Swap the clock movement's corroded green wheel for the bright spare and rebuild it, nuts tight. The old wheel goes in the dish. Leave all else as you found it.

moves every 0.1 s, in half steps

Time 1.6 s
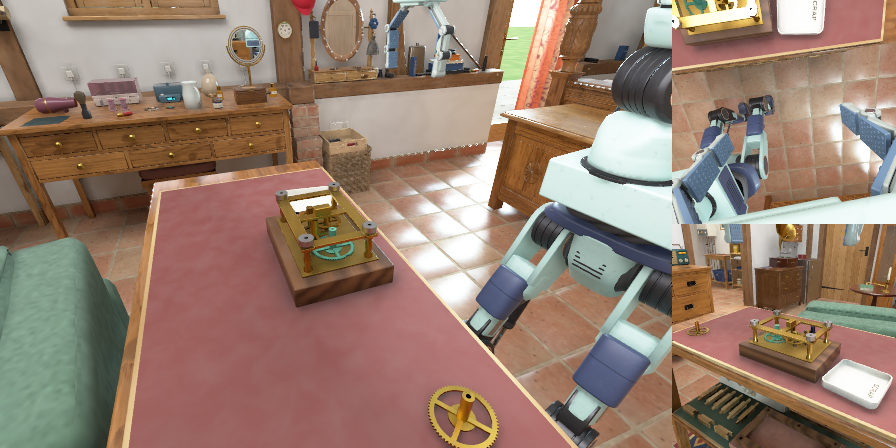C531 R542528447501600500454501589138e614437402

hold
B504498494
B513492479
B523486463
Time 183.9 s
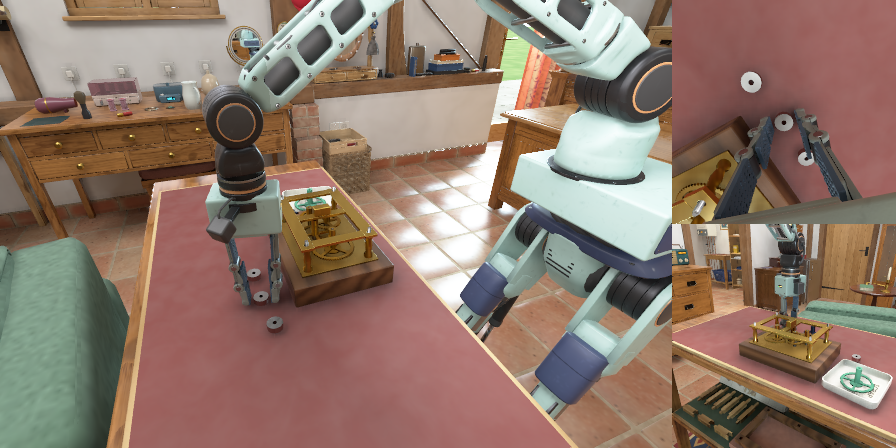C531 R470599362501600500401501488031e539482388

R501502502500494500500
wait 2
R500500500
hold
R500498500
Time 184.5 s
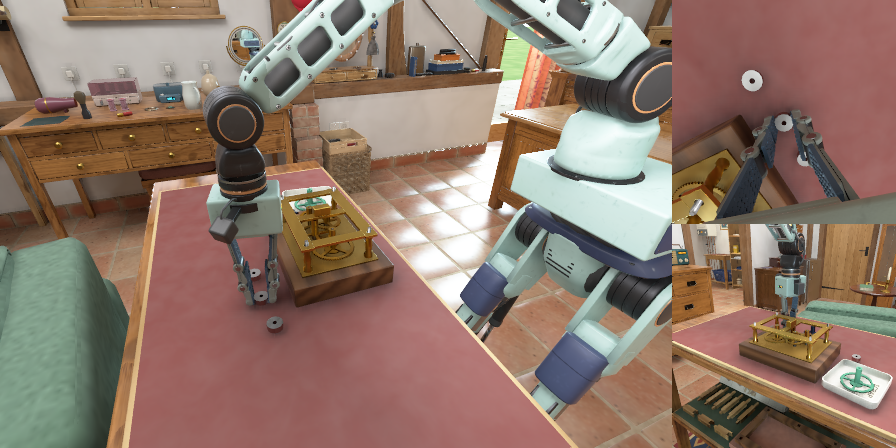C531 R470599362501600500401501486022e539482388

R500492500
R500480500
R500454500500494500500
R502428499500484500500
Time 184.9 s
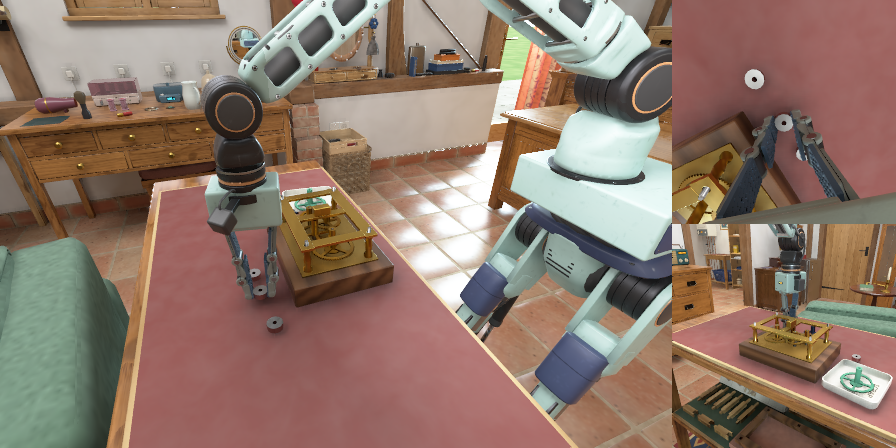C531 R470596362501600500401501485022e541479389

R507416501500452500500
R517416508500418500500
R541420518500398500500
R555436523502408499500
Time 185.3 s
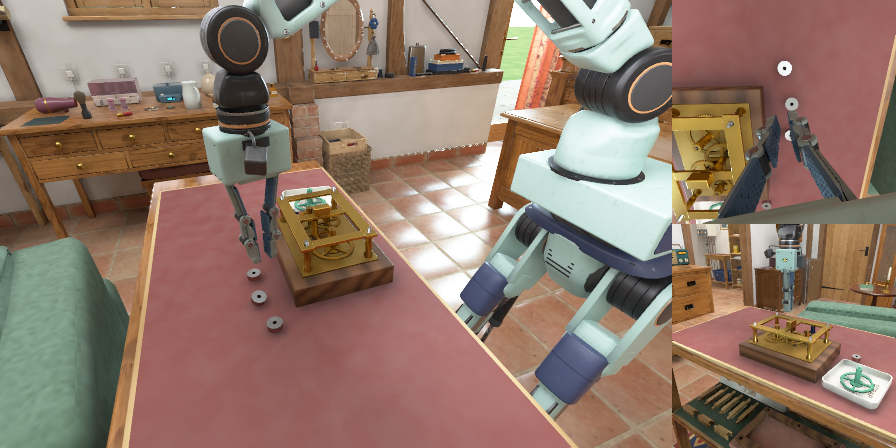C531 R474576363500600500424500435014e548468396

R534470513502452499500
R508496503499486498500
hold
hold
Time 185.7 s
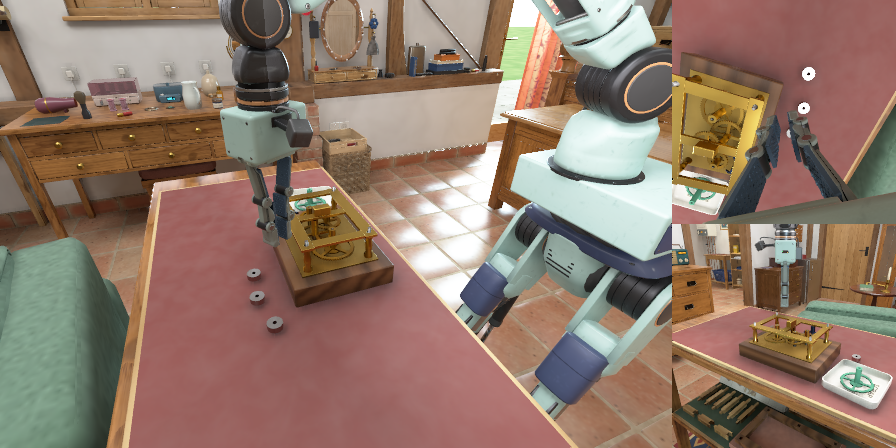C531 R479572365500600500440500420014e551464399

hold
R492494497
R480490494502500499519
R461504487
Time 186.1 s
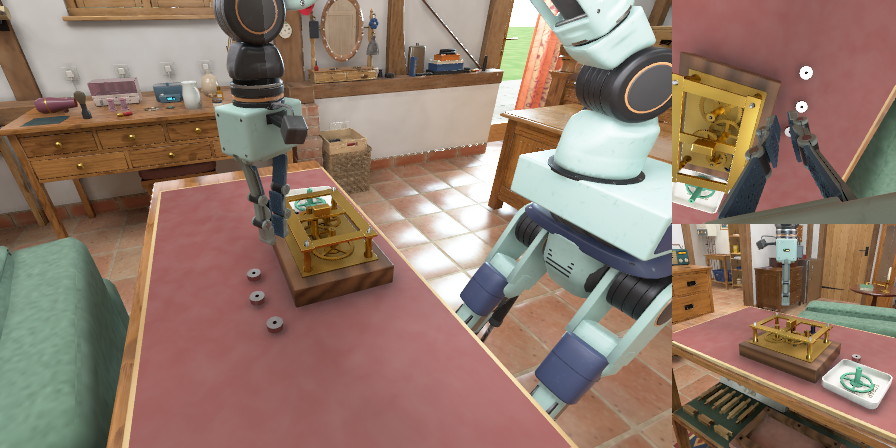C531 R477571365501600500440501420014e550465398

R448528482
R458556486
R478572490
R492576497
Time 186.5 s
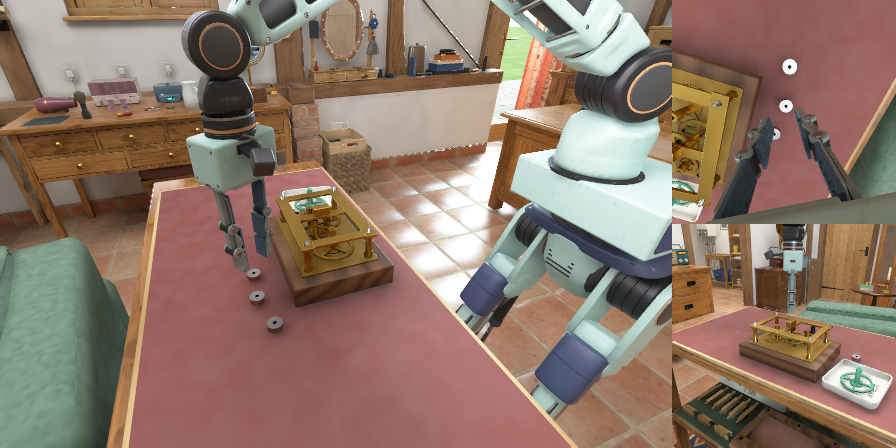C531 R469579362502600501440502420033e542477394

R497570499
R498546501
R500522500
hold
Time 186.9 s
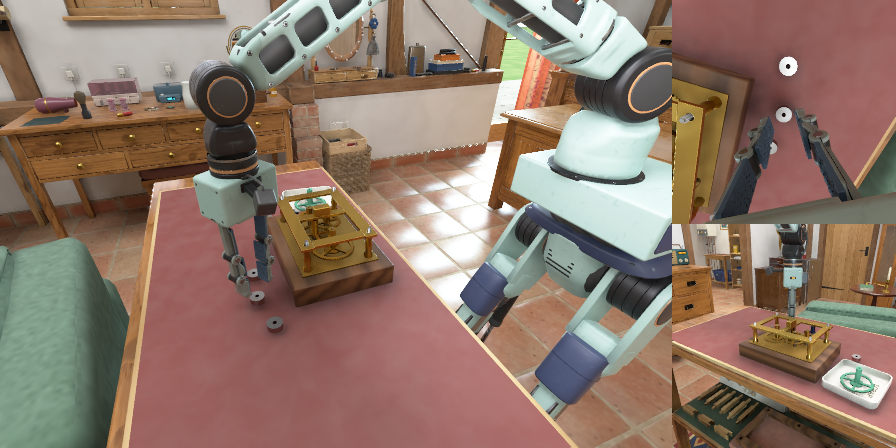C531 R468592362501600501440501420033e539481394

hold
hold
R500508500498502501500
R500518500498506501500
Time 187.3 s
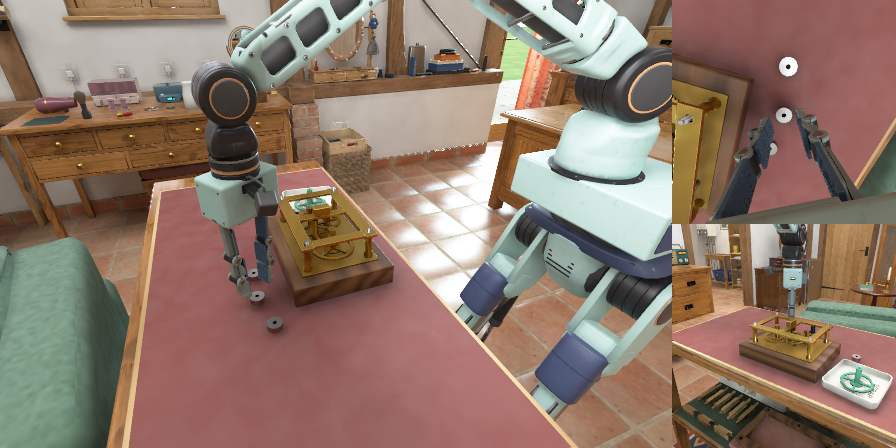C531 R468592362501600501439501420033e539481394

R500528500
R500532500
R500524500
R500512500500500500481
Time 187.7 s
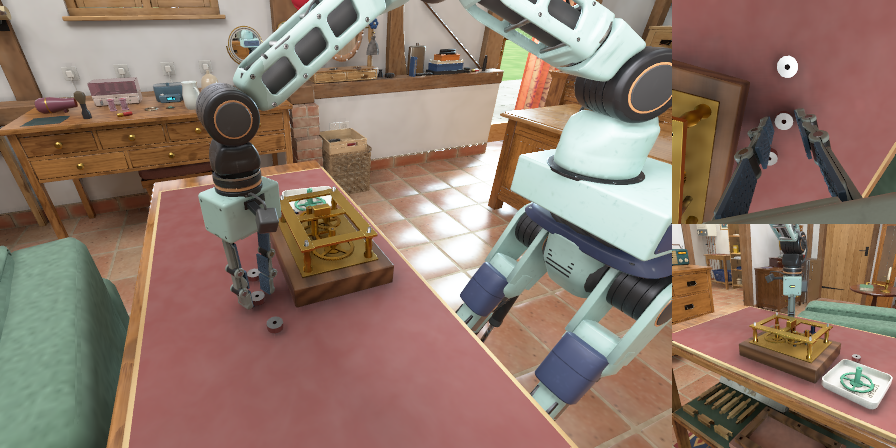C531 R468598362501600500438500422033e538484394

R500504500500498500500
R500502500500494500500
hold
hold
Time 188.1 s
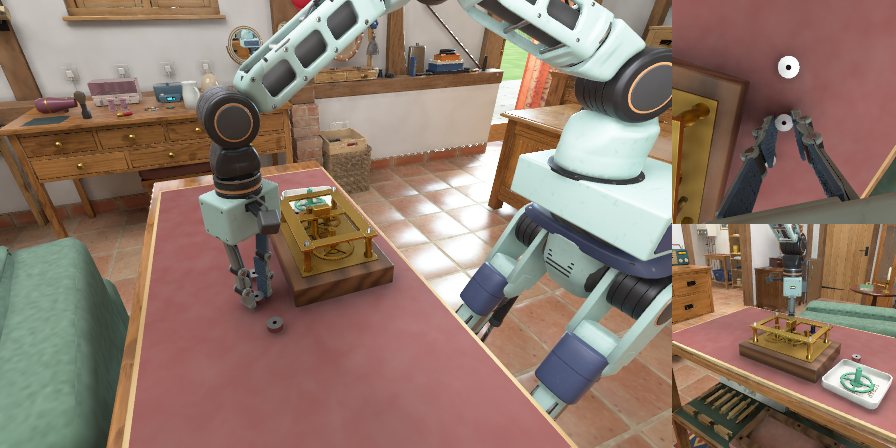C531 R468599362501600500440500420022e537485394

R501492502
R501480502500496500500
R500454500500480500500
R502430499500462500500
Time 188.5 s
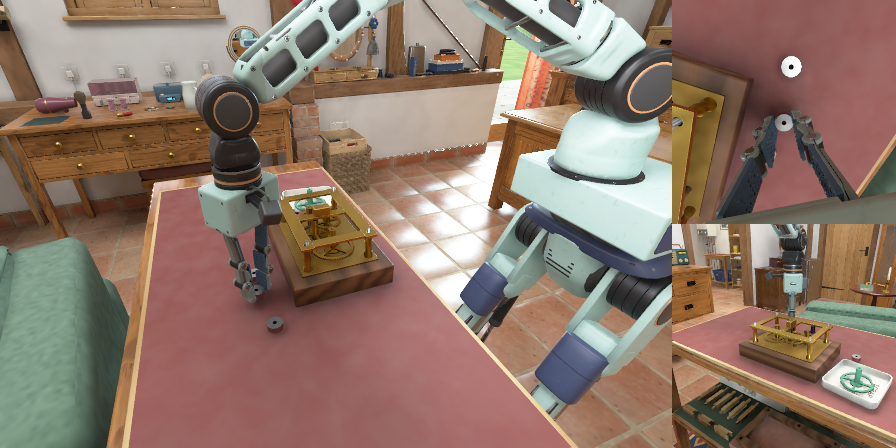C531 R468596362501600500442500418022e539482395

R510416502502456499500
R521414508502460499500
R548418518500476500500
R572430528
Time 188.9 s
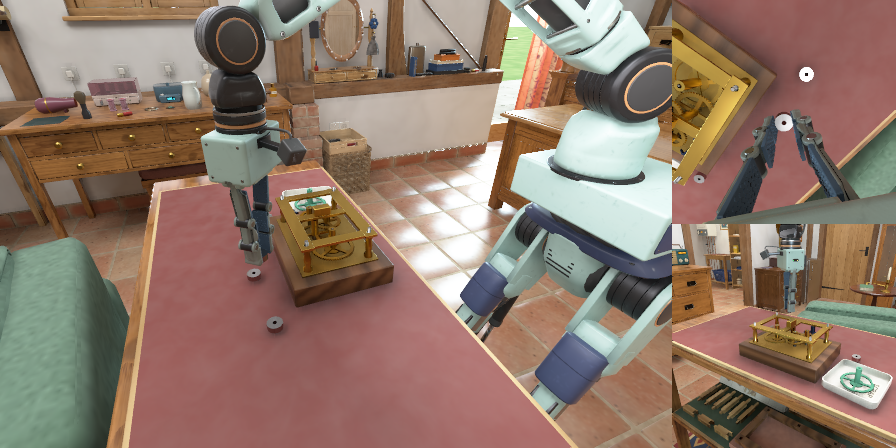C531 R472578363500600500469500405022e546470399

R581456529
R573484524
R547504516
R521510508
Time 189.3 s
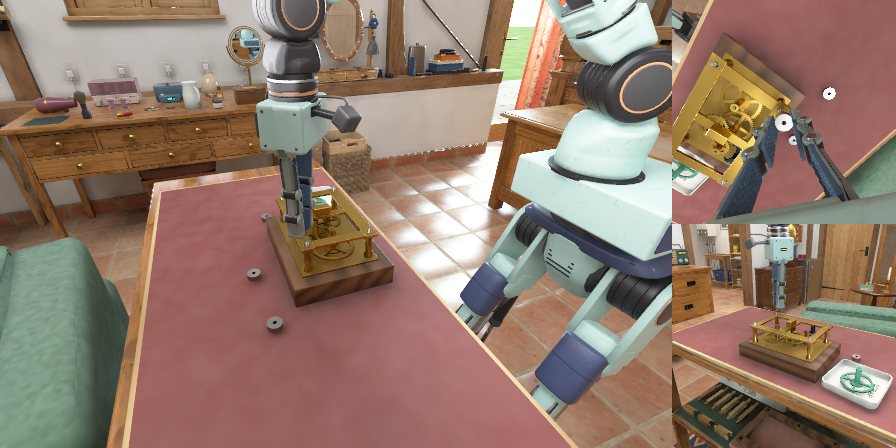C531 R488570369500600500470500405022e558458404

R505508502
hold
R500500500
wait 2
R502502499
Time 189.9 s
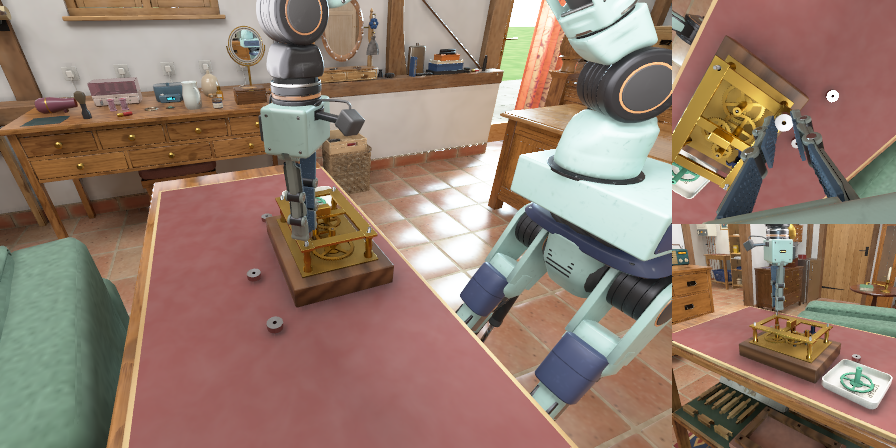C531 R489571369500600500469500405022e558458404

R504504498
R504506498
R501510497
R499512498
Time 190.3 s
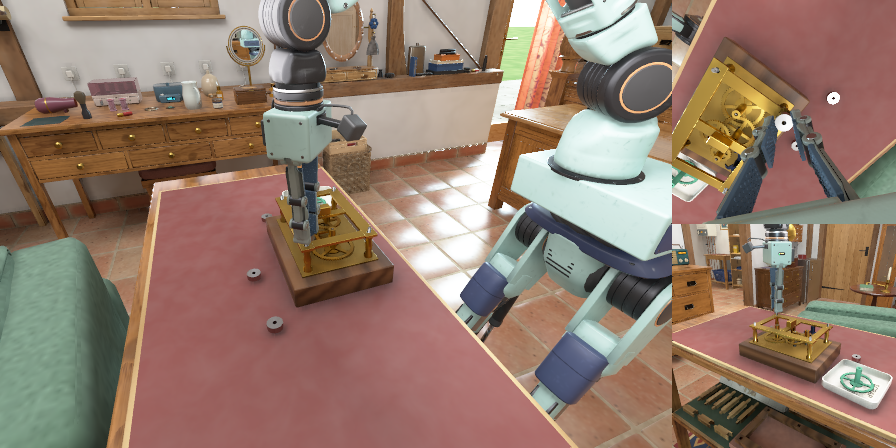C531 R490573369500600500469500405022e557458404

R498510501
R500508500
hold
R500504500
hold
R500500500
hold
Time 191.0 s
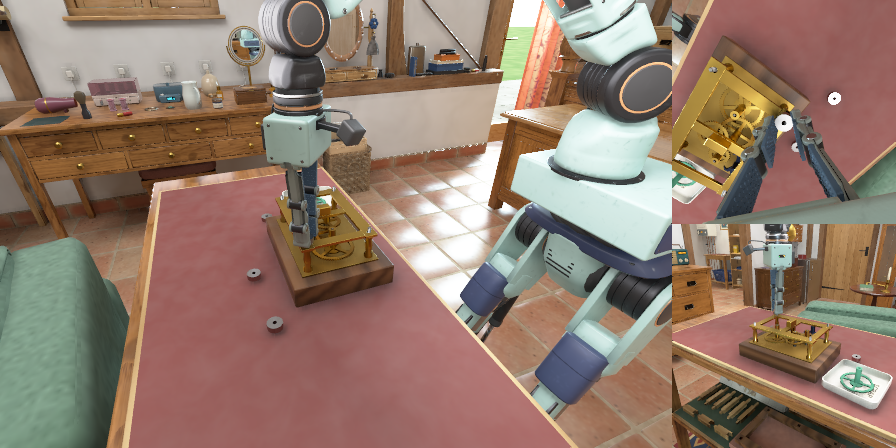C531 R489574369500600500469500405022e557459404

hold
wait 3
R500500500500508500500
R500502500500548500500
R499502498500594500500
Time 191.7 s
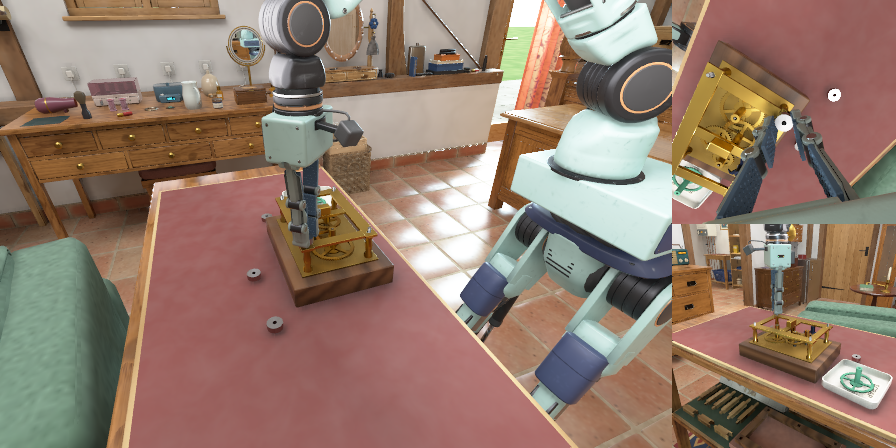C531 R489574369500600500455500411022e557459403

R499502498499614498500
R500502500499618498500
R500502500500620500500
R500502500500618500500
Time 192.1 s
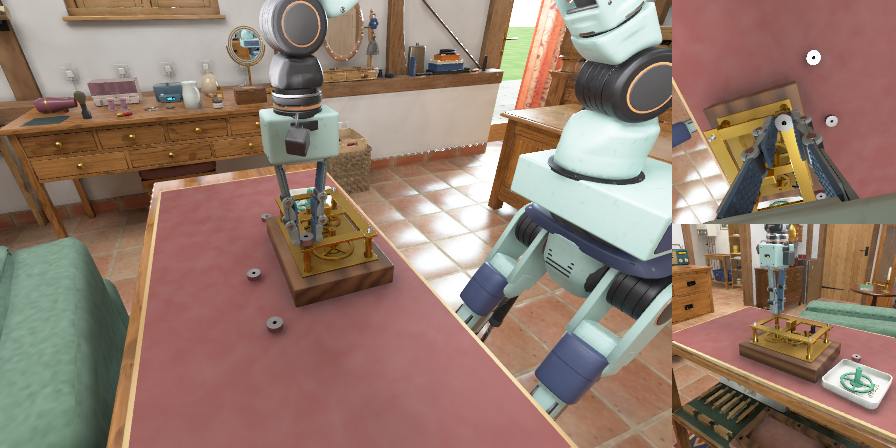C531 R489574369501600500403501478022e559457396

R500502500500616500500
R499502498500616500500
R499500498500620500500
R497500499499618498500
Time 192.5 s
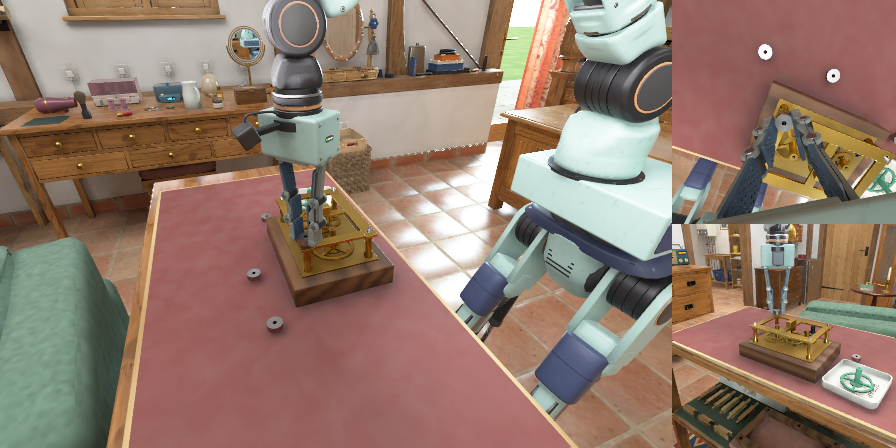C531 R489574369500600500422500562022e561456389

R499500498499616498500
R499500498500618500500
R499500498500618500500
R499500498500618500500
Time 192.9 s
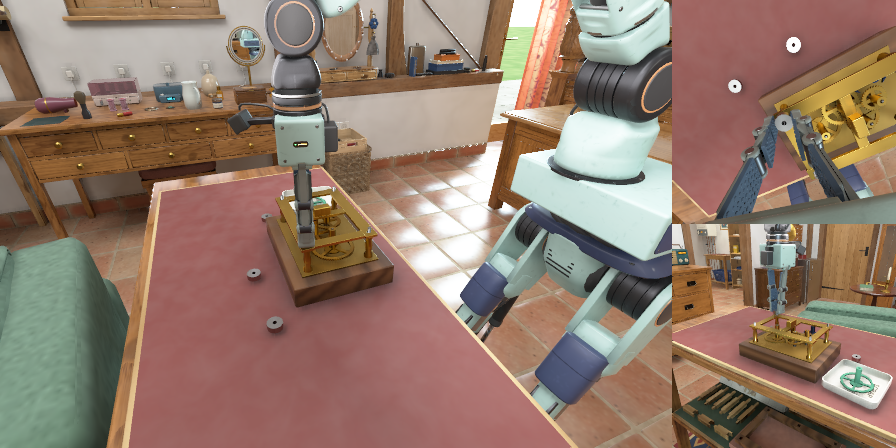C531 R489574369501600500488500599022e562457382

R499500498500616500500
R499500498500616500500
R499500498499618498500
R499500498499620498500
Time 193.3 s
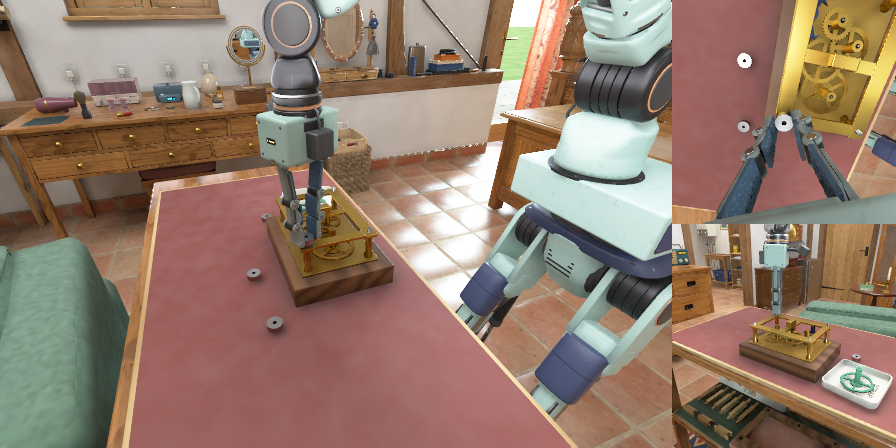C531 R489574370501600500569500572022e563458376

R499500498500618500500
R499500498502614499500
R497500499502594499500
R497500499500570500511
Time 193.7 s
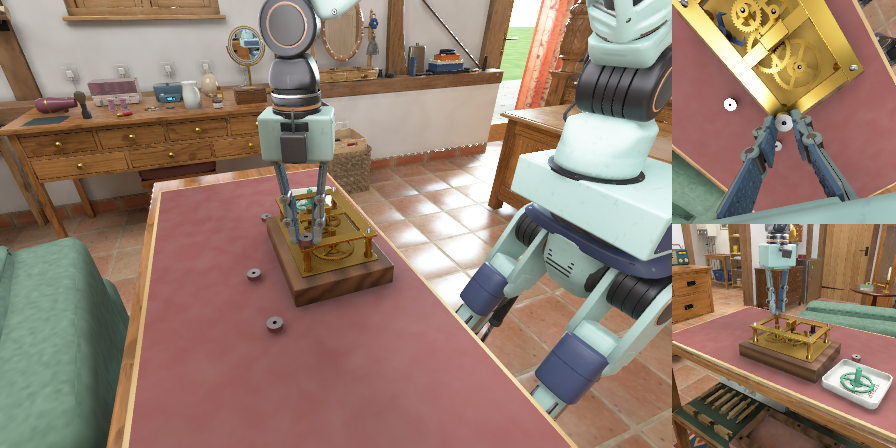C531 R489574370501600500599499487022e564459369

R497500499500540500500
R500502500
R500502500500502500500
R502500499500492500500
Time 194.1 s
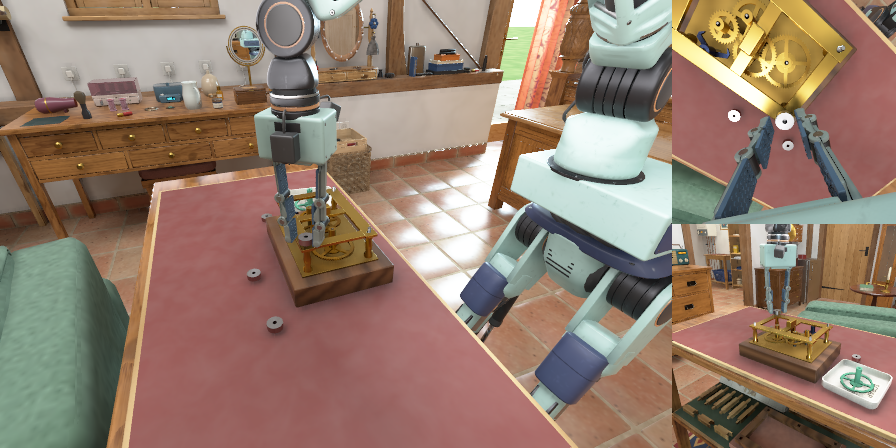C531 R489574369501600500595499469033e564460368

R503500501500450500500
R501500502500406500500
R499500503500386500500
R498498501499380503500
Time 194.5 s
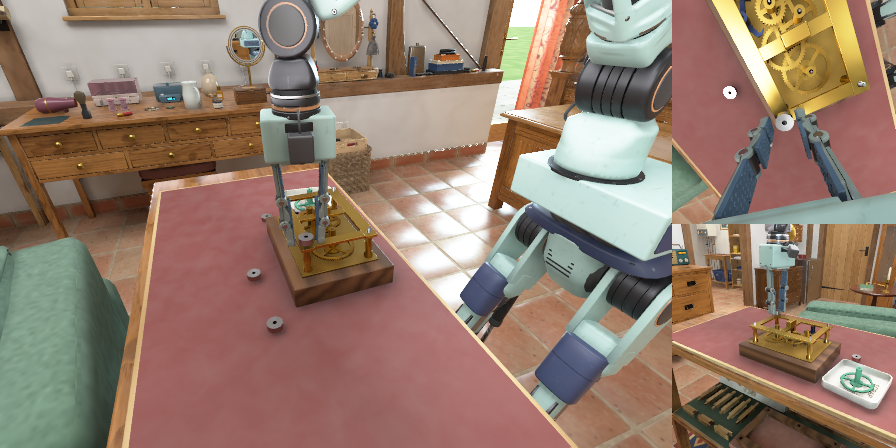C531 R489574369501600500596499527033e564459372

R500498500499382503500
R502500499500382500500
R499500498500382500500
R498500501500382500500
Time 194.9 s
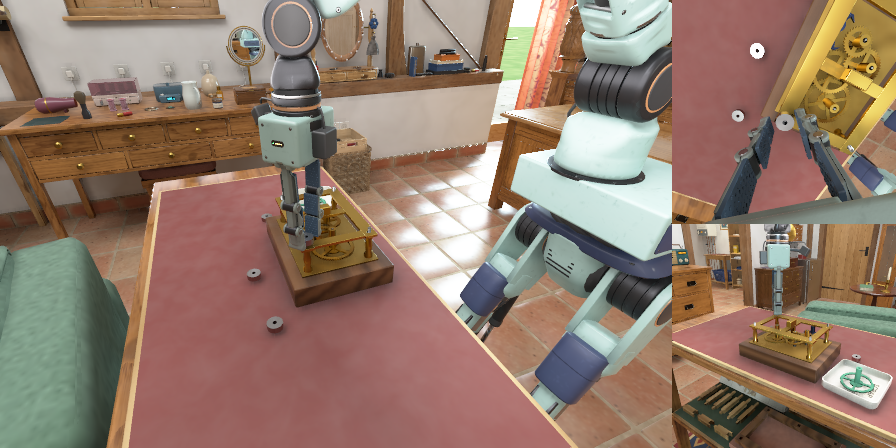C531 R489574369501600500539500592033e562457380

R501500502500382500500
R500500500500382500500
R500500500500382500500
R500500500500382500500
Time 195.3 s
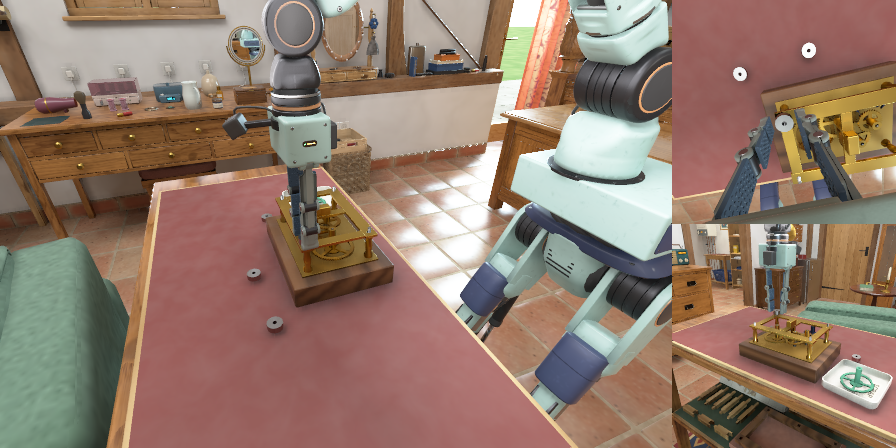C531 R489574369501600500452500588033e561457387

R502500499500382500500
R502502499500382500500
R501502502500384500500
R500500500500382500500
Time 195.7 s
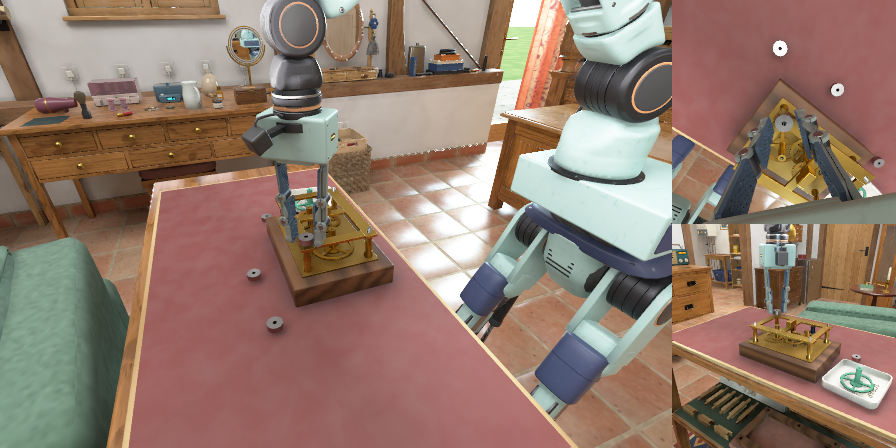C531 R489575369501600500402501518033e559457393

R500500500500382500500
R500500500500384500500
R500500500500382500500
R500500500500388500500
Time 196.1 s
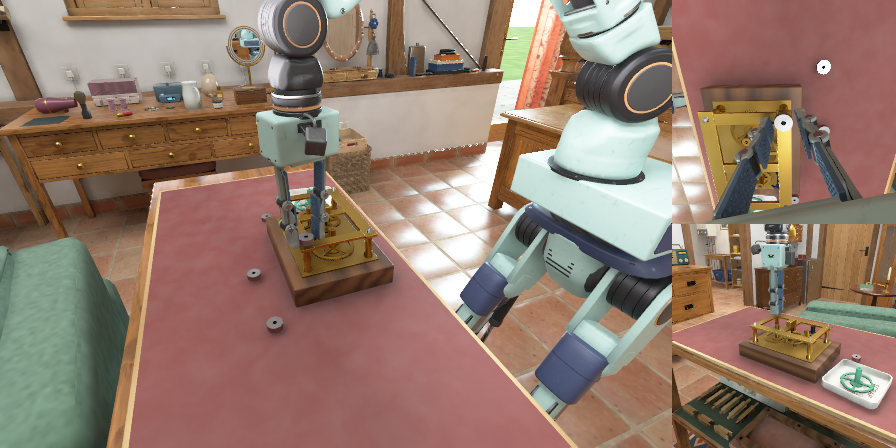C531 R489574369501600500424501435033e557458400

R500502500500408500500
R500502500500434500481
R500500500500462500500
R500500500500492500500
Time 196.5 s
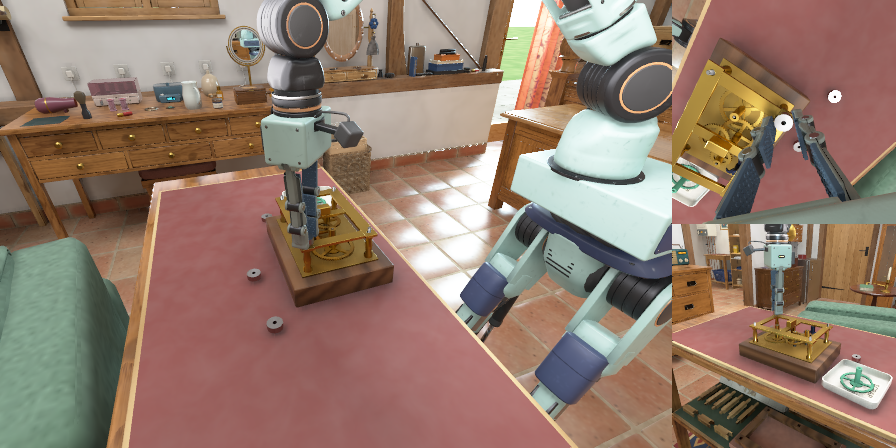C531 R489575369501600500468501405023e556459404

R500500500498544501500
R500500500498592501500
R499500498500614500500
R499498498500618500500
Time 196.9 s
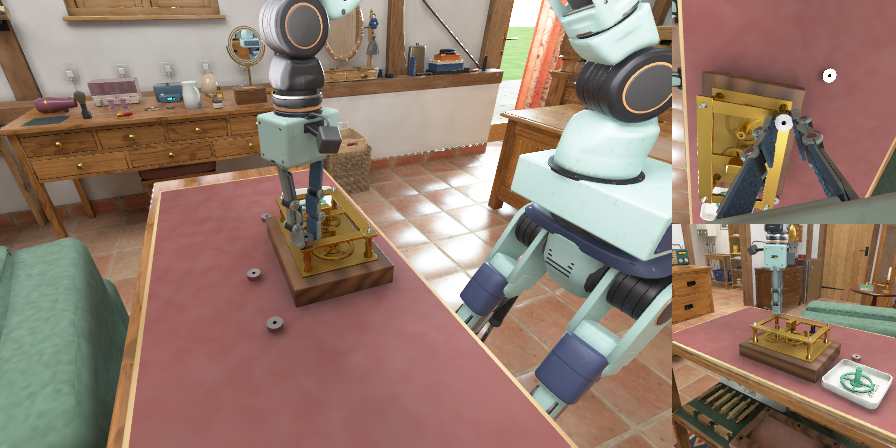C531 R489575369501600500422500437022e557458400

R499498498500620500500
R499498498500620500500
R499498498500618500500
R499498498499618498500
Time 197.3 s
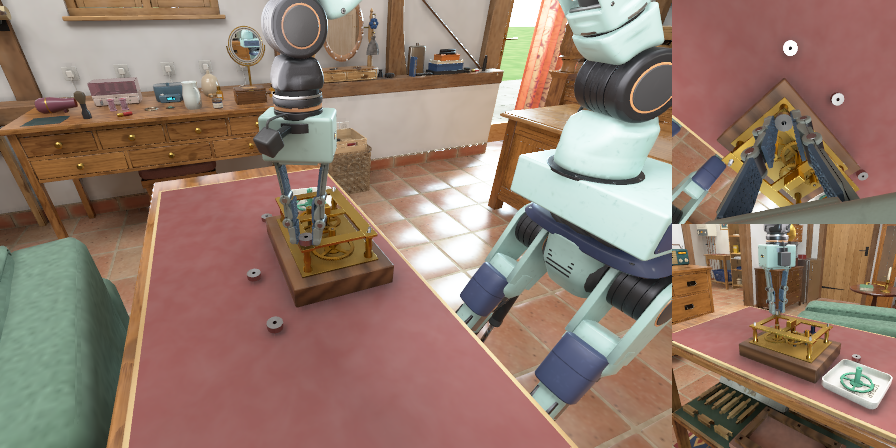C531 R489575369501600500402501521022e559457393

R499498498499618498500
R499498498500618500500
R499498498500620500500
R497498499500618500500
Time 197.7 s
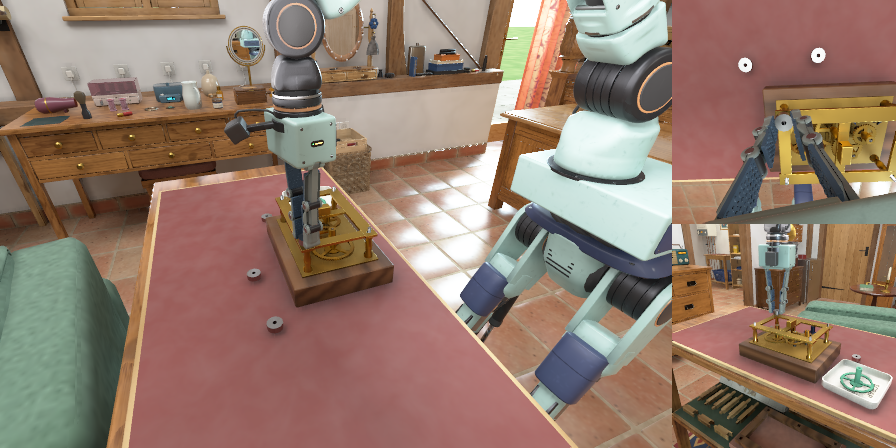C531 R489575369501600500456501590022e561456386

R497498499500618500500
R497498499500618500500
R497498499500618500500
R497498499500618500500
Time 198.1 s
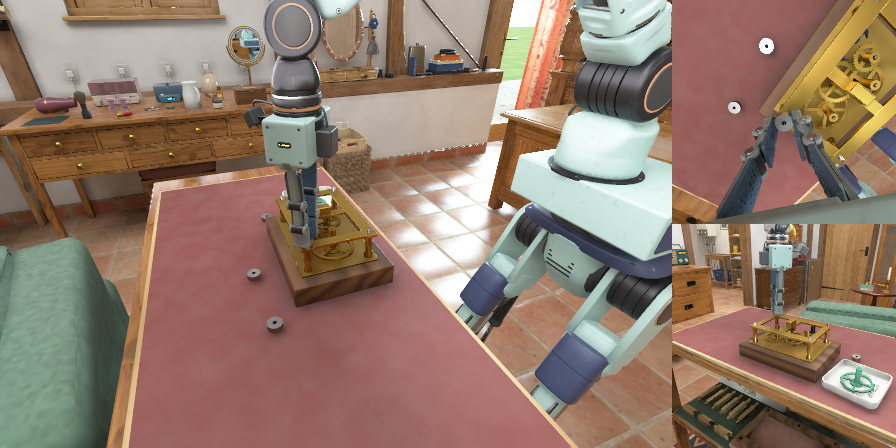C531 R489575369501600500542500591022e562457380

R497498499500618500500e508506459
R497498499500618500500
R497498499502620499500
R497498499502614499500
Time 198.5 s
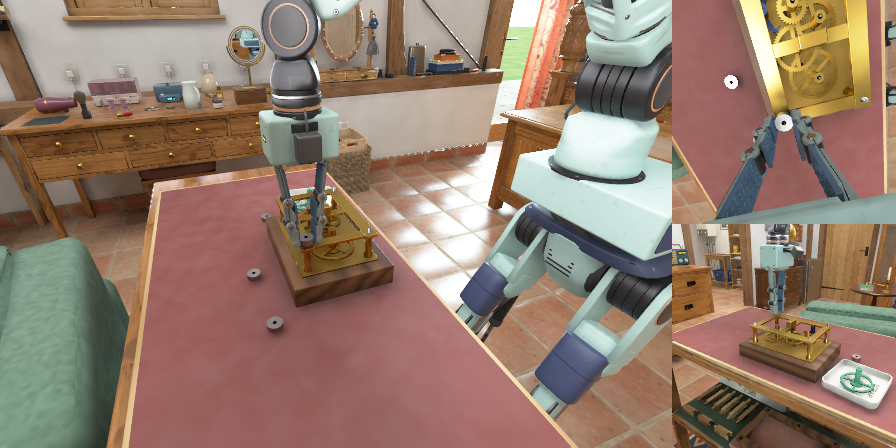C531 R489575369501600500597499524022e564459371

R497498499500596500500
R497498499500572500511
R497498499500540500500
hold
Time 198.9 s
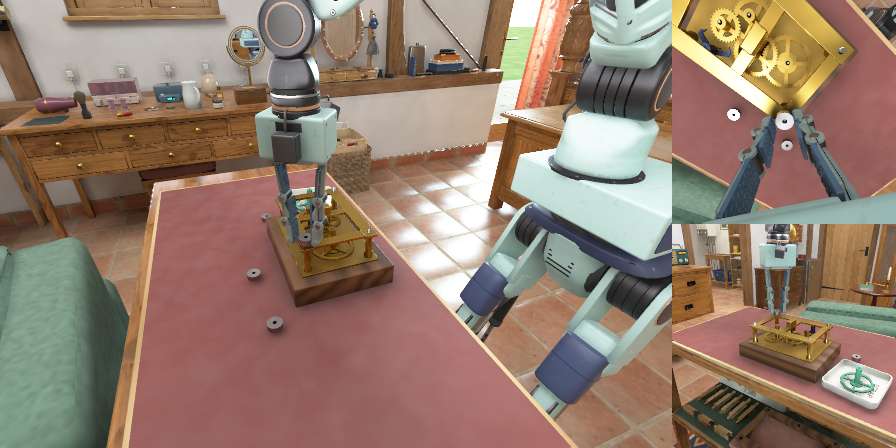C531 R489574369501600500596499472026e565460367

hold
hold
hold
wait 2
R503500501500452500500
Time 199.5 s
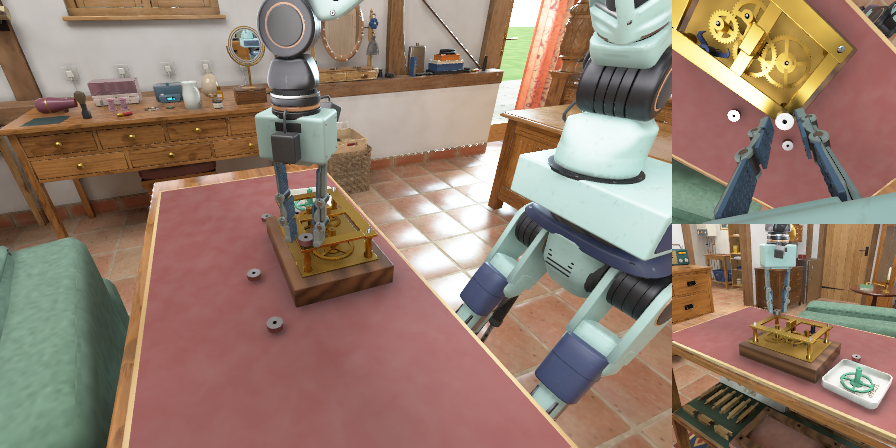C531 R489574369501600500595499470033e565460367

R503500501500402500500
R501500502501384502500
R500500500501380502500
R502500499500382500500
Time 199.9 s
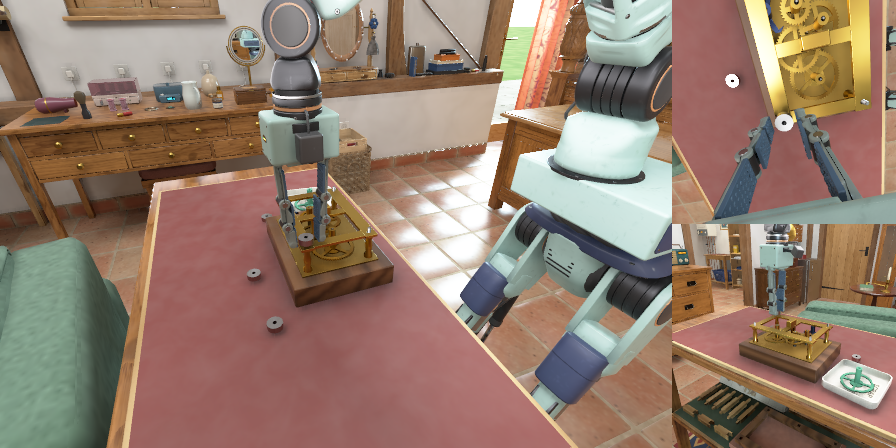C531 R489574369500600500588499548033e564458374

R500500500500382500500
R498500501500382500500
R500500500500382500500
R500500500500382500500
